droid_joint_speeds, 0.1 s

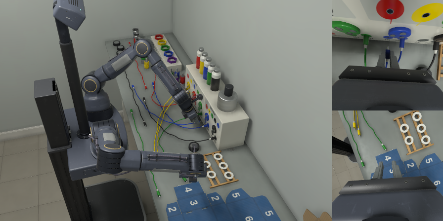R joints 92 43 75 89 -33 75 -91, 385 -455 159, 13 45 -88, 96 -28 0, 24. L joints -21 61 8 86 -73 36 81, 583 -31 58, 47 -1 -88, -2 -100 0, 12. Torso joints 584. Base. Camera 19 -1293 1301, 22 73 -65, 96 -29 0

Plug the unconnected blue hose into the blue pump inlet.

[0.00, 0.00, 0.00, 0.00, 0.00, 0.00, 0.00, 0.78, 0.02, 0.05, 0.02, -0.10, 0.06, 0.04, -0.10, 1.00, 0.000, 0.000, 0.000, 0.00]
